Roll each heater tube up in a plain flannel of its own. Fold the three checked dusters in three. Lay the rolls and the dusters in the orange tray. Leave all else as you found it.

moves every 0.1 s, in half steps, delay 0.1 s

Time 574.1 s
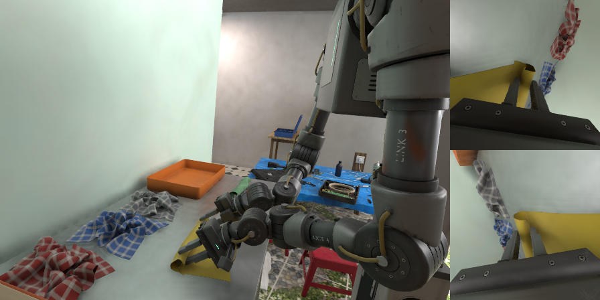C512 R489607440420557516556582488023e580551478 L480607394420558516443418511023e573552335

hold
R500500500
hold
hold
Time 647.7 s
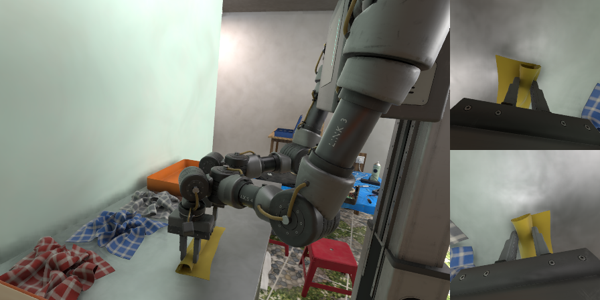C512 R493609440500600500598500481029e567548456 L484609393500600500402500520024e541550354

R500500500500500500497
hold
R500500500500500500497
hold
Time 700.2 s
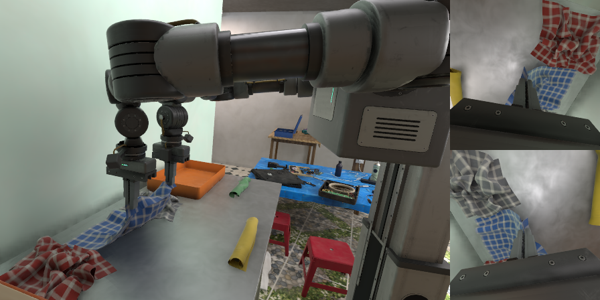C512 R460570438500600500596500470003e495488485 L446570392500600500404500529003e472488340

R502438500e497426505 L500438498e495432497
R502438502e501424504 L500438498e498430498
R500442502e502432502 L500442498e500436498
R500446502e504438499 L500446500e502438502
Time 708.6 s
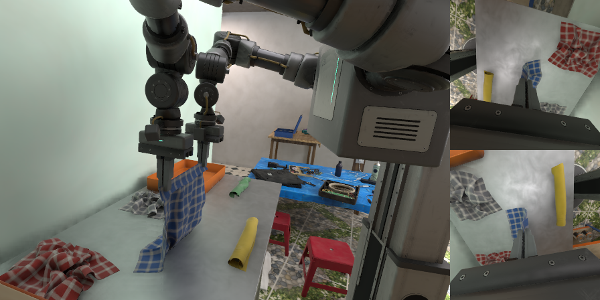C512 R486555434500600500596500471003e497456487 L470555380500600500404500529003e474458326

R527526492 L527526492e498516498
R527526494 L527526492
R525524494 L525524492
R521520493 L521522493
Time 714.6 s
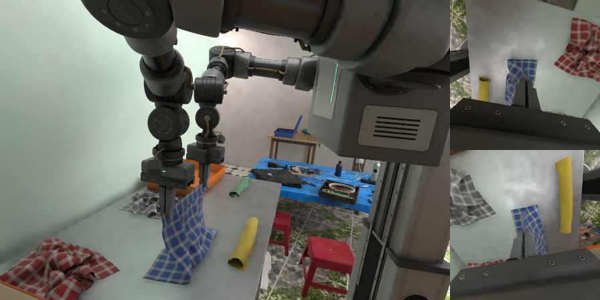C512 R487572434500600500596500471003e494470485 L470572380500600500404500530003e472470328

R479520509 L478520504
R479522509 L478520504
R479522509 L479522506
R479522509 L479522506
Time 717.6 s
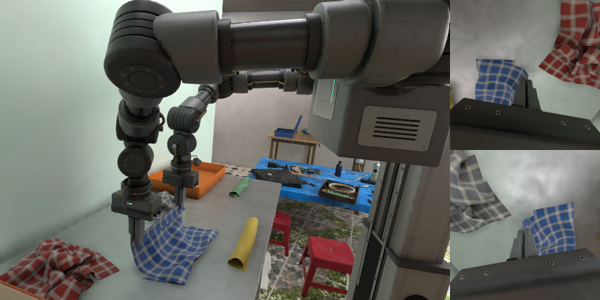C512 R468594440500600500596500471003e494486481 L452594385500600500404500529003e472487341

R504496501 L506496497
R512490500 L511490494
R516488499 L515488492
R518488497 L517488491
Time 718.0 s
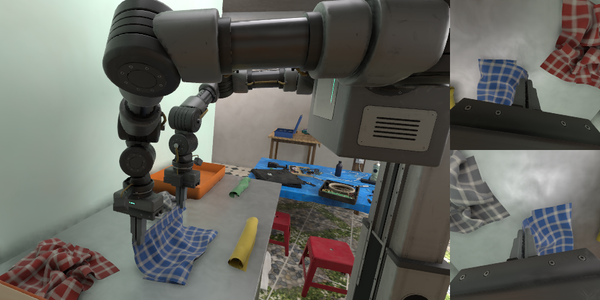C512 R470593439500600500596500471003e494485482 L454593385500600500404500530003e472486339

R520492497 L519492493
R520496497 L519496493
R522500496 L521500491
R522504496 L521504491
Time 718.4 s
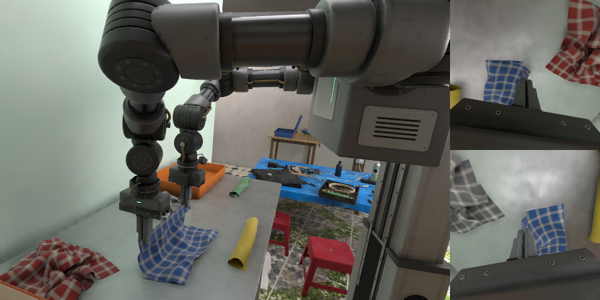C512 R475592438500600500596500471003e494485483 L458592384500600500404500530003e472485337

R524508496 L523508490
R524508496 L521508491
R522510496 L521508491
R520510497 L519510491
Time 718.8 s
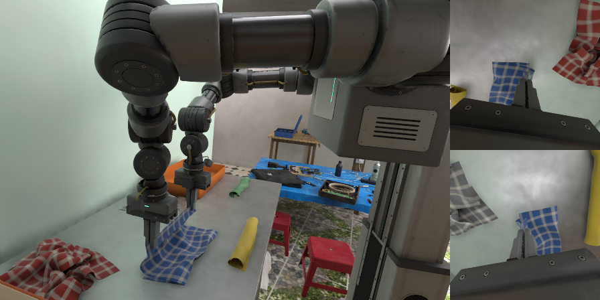C512 R480594436500600500596500470003e494487483 L463593382500600500404500530003e472486334

R518510497 L517512491
R518512497 L515512492
R516514497 L515514493
R516514497e499504492 L515514493
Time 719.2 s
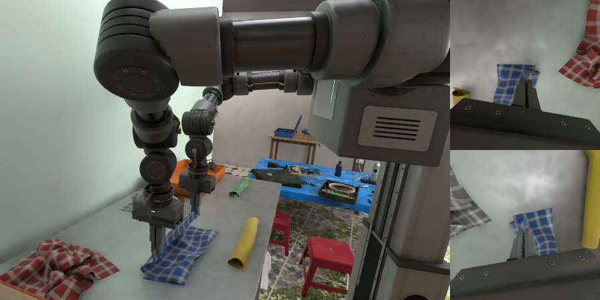C512 R483596435500600500596500470003e494489483 L467596381500600500404500530003e472489333

R514514498e499506494 L513514492e500502502
R512514498e501510496 L511514492e500506500
R512514500 L509512494e502510498
R512514500 L511514494e502512498
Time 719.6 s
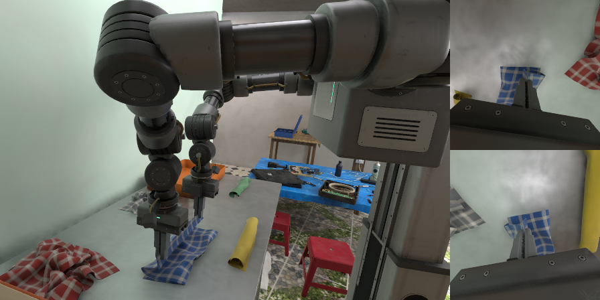C512 R486599434500600500596500471003e494491481 L469599380500600500404500530003e472490333

R512514500 L511514494e502512498
R510514500 L509516494e502510498
R510516500 L507514495
R510514500 L507514495
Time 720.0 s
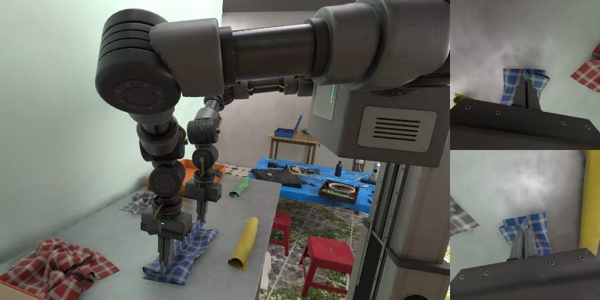C512 R488602434500600500596500471003e495494481 L472602379500600500404500530003e473493333

R508512501 L507512495
R506510501 L505510495
R502508502 L503506495
R500504502
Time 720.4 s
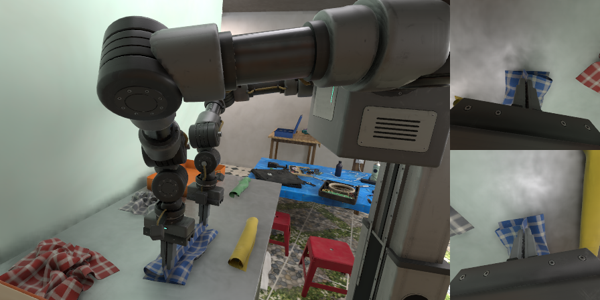C512 R490604433500600500596500471003e495496480 L473604379500600500404500530003e473494332

hold
L498500498
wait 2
R500502502 L500502498
R502504502 L501504496
R504508501 L503508495
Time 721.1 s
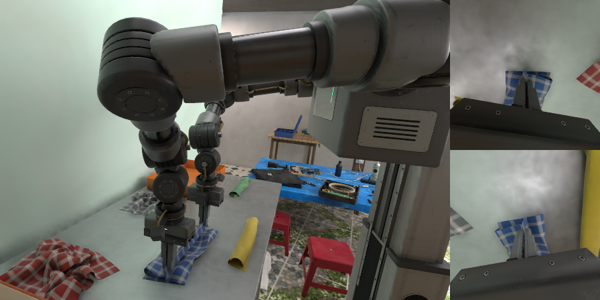C512 R490605433500600500596500471003e495496480 L474604379500600500404500530003e473495332

R506510501 L503510495
R506512501 L504512497
R504512501 L502512498
R500512502 L500512498
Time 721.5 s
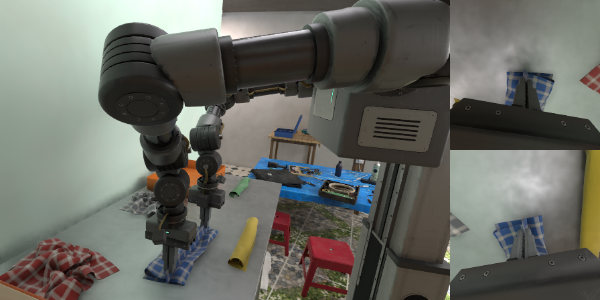C512 R491607433500600500596500471003e495498480 L475607379500600500404500530003e473497332

R497512505 L498512498
R497512505 L496510499
R497510505e505516503 L494510499
R497510505e505516507 L494510499
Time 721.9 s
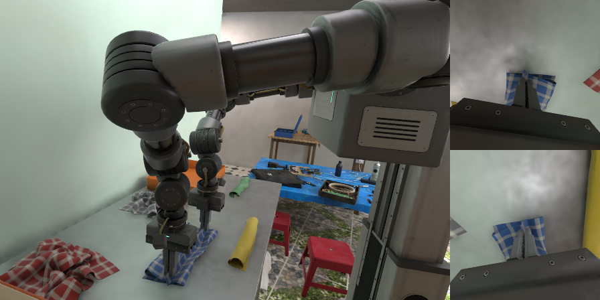C512 R491609433500600500596500471003e496500480 L474609379500600500404500530003e474498333

R497510505e505518507 L496510499e504514497
R496510503 L496510499e505518493
R497510505 L496510499e505518493
R497506505 L495508497
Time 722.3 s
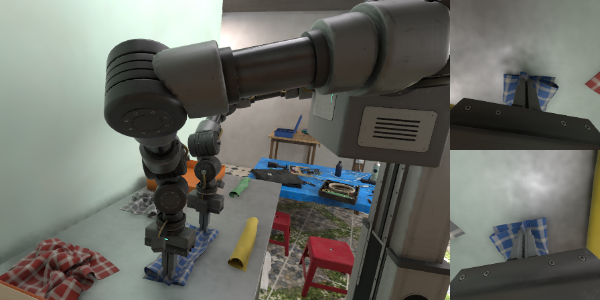C512 R490611433500600500596500470003e497503480 L474611379500600500404500530003e475502332

R497504505
R497504505 L496502499
hold
hold
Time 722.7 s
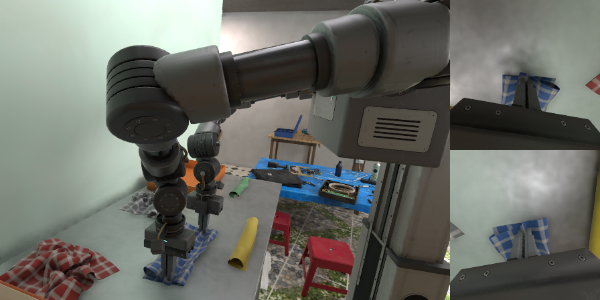C512 R490612433500600500596500470003e497503480 L473612379500600500404500530003e475502332

hold
R499502504500500500510 L498502498500500500510
R499504504500500500506 L498502498500500500506
hold
hold
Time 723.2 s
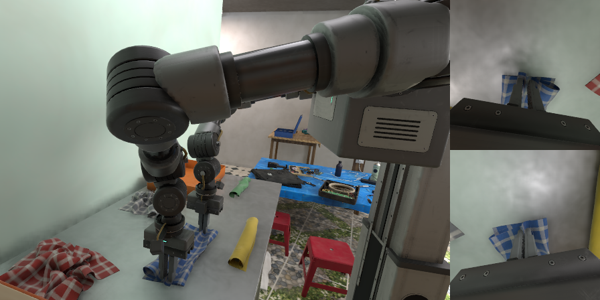C512 R490612433500600500596500470007e497503481 L473612379500600501404500529011e475502332

hold
hold
R500504502500500500506 L500502500500500500506
hold
R502504500502500500512 L504502499500500500511
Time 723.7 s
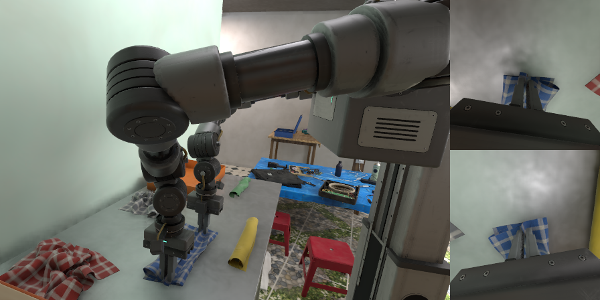C512 R490612433500600500596500470012e497503481 L473612379500600501404500529011e475502332

R504504499 L506502499
R506504499500500500506 L506502499500500498506
R508504499 L508502497
R508504499500500498506 L508502499498500500506
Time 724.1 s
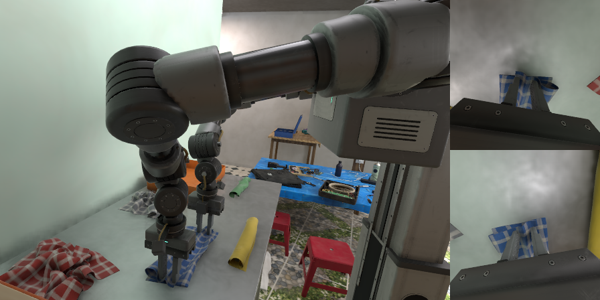C512 R491612433499600500596501470024e497504480 L475612378500600500404500529024e475502331

R510504498 L510502498
R510504496500500500505 L510502498500500500506
R508504497 L510502498
R508504497500500500506 L508502499500500500506
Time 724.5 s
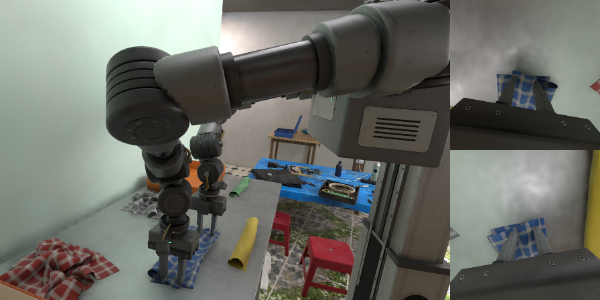C512 R493612432500600500595500470035e497504480 L476612378500600500404500529035e475503331

L506502499
R504504499 L504502499
R504502499
L502500500
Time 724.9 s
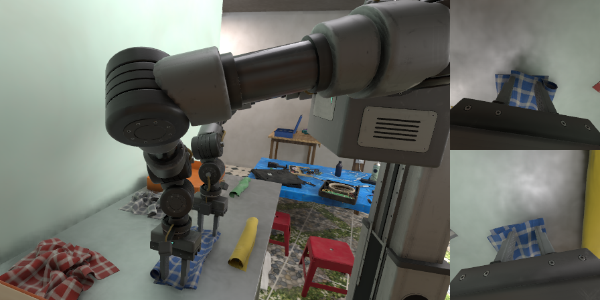C512 R494612432500600500596500470040e497504480 L478612377500600500404500529041e475503331

hold
R500496500 L500494500
R500486500 L500486500
R500474500 L500474500
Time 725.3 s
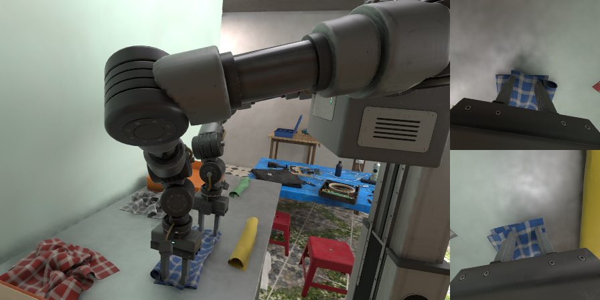C512 R495611432500600500596500470041e497504480 L478611377500600500404500529041e475503331

R500464502 L500462500
R500462502 L500462498
R500468502 L500468500
R500480500 L500480500
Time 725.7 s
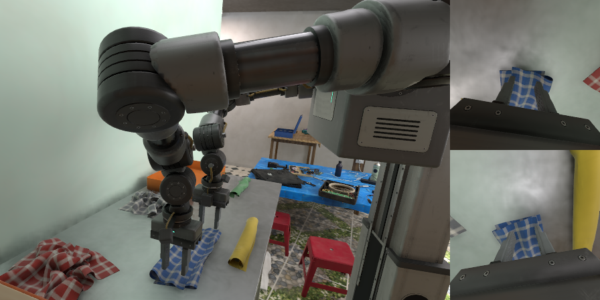C512 R495604432500600500595500470041e496500482 L478604377500600500404500529041e474498329

hold
hold
R500500500
hold
R492494503 L499494506
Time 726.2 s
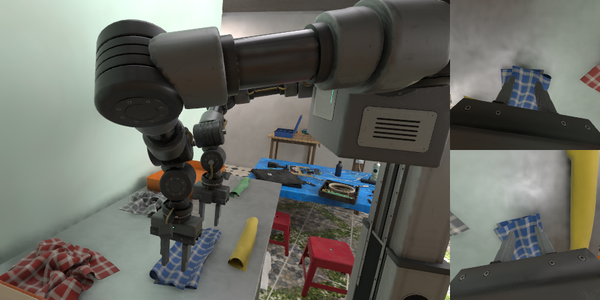C512 R495602432500600500595500470041e496498482 L478602377500600500404500529041e474496329

R482482511 L493484517
R465468520 L483474533
R450456528e495450519 L475466549
R443452534e497450521 L473464557e494472550
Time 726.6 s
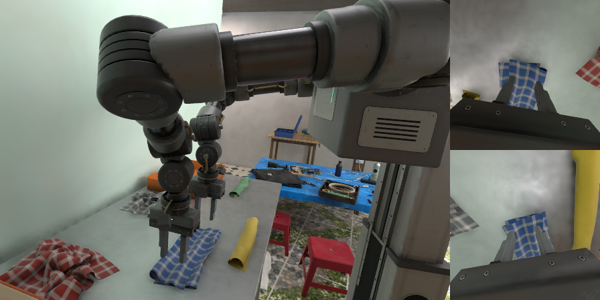C512 R488596436500600500595500470041e495492485 L475597384500600500404500529041e473493334

R442458532500498500500e499460520 L473472557e497474555
R444470531500496500500e500472514 L473486555500494500500
R442480532500494500500 L473494555500484500500
R440482532500488500500 L473498557502474500500
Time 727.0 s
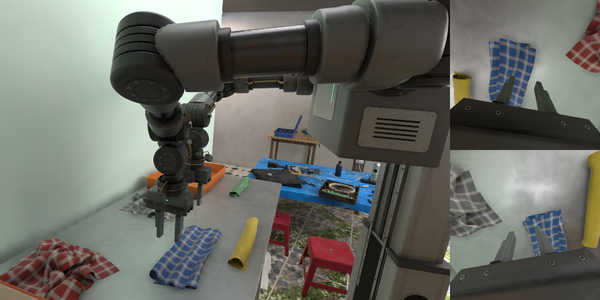C512 R475589443500600500596500473041e495485489 L469593395500600500403500524041e473490345

R440486532500484500500 L473498557502466500500
R442488532500484500500 L474498553500462500500
R448490529500484500500 L476498551500462500500
R457490523500486502500 L480500542500466500500
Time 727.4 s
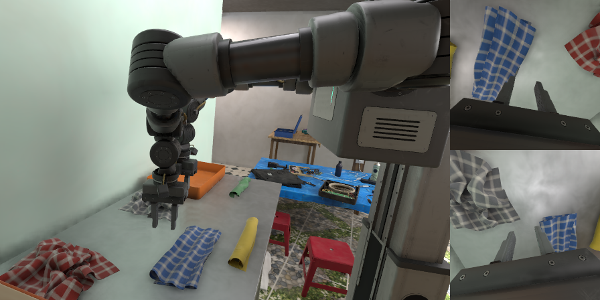C512 R463586449501600500599499484041e495482489 L463593407501600500400501498041e474493356

R470494515500488502500 L486500529500476502500
R483496509 L492500515500486502500
L497500505500494500500
R500500500500500500500
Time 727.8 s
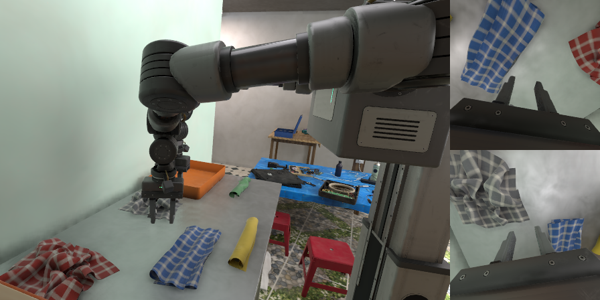C512 R459585452500600500599500490041e495481488 L461593411500600500401500486041e476494360

hold
hold
B502500495
B506500482
L500500502 B512500464
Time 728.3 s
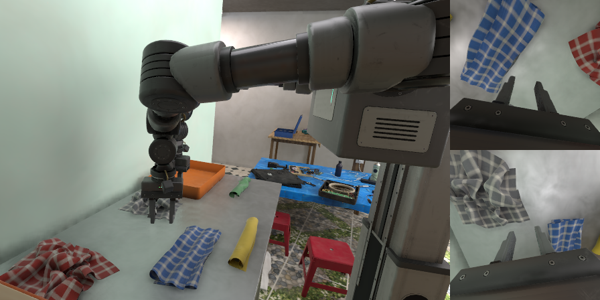C512 R459585453500600500599500489041e496481490 L461593412500600500401500487041e474494363

R499502504 L499500506 B517499449
R500502508 B520499439
B521499437
L501500502 B520499443
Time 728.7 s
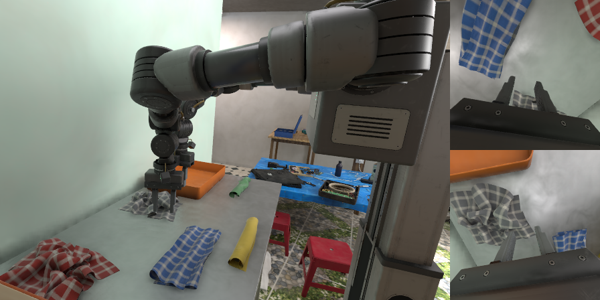C512 R462586475500600500596500474041e505481507 L457593435500600500400500502041e462494385

B516499454
L502498495 B510500471
R499498494
L501498493
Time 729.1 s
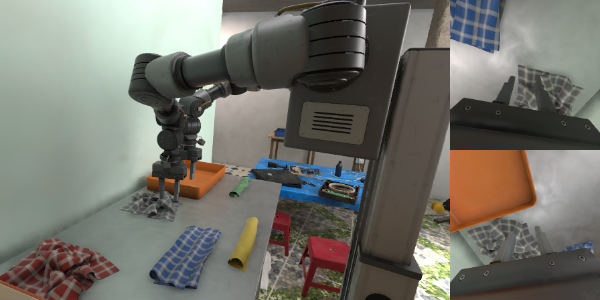C512 R466586491500600500593500463041e510481516 L457593452500600500401500513041e457494399

hold
hold
hold
R499502503
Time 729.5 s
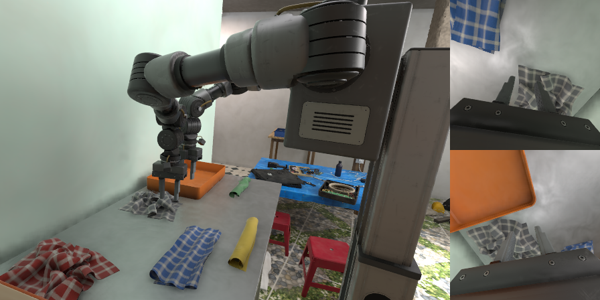C512 R466585490500600500593500463041e510481516 L457593451500600500401500513041e457494398

hold
hold
L498510501500496500500
L495524504500492500500
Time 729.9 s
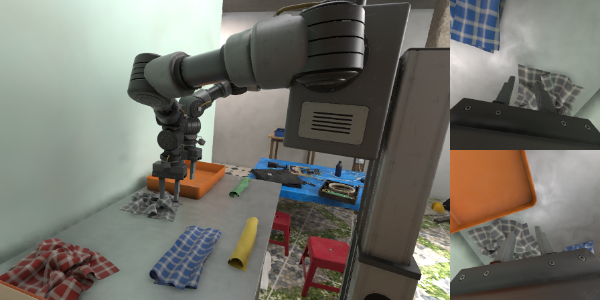C512 R466585490500600500593500463041e510481516 L457593451500600500401500513041e457495398

L494538510500486500500
L491548513501484502500
L492550511501486502500
L494546505500490500500
